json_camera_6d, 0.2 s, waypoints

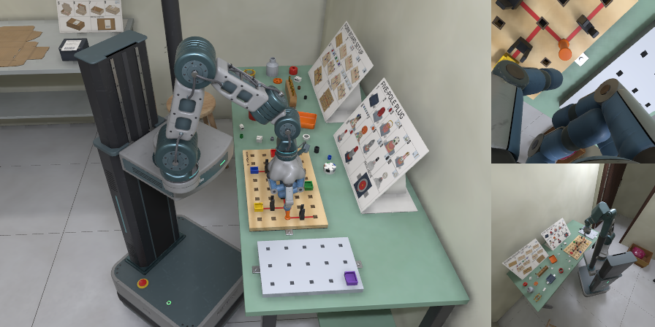R 120 107 1254, 4 81 58, 8 58 -81, 38, tips 0 -29 158, -15 0 129, 0 28 157, 23 0 97. Base. Camera 1042, 1 -75 -66
{"arm": {"position": [0.120, 0.107, 1.254], "rotation": [0.996, -0.077, 0.040, 0.077, 0.577, -0.813], "gripper": 0.038, "thumb": [0.000, -0.029, 0.158], "index": [-0.015, 0.000, 0.129], "middle": [0.000, 0.028, 0.157], "ring": [0.023, 0.000, 0.097]}, "base": [0.000, 0.000, 0.000]}

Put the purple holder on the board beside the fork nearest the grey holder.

{"arm": {"position": [0.159, 0.134, 1.219], "rotation": [0.997, -0.045, 0.055, 0.072, 0.600, -0.797], "gripper": 0.038, "thumb": [0.000, -0.029, 0.158], "index": [-0.017, 0.000, 0.127], "middle": [0.000, 0.028, 0.157], "ring": [0.023, 0.000, 0.099]}, "base": [0.000, 0.000, 0.000]}
